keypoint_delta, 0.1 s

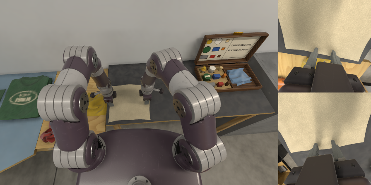R 49 808 405, 1 100 0, -6 0 100, 44. L -185 808 391, 1 100 1, 7 1 -100, 44. Base. Head 0 60. Camera 830, 0 87 50, 100 0 0

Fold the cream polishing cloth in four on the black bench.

R500509500499500500499500500 L500509500499500500499500500 B500500500
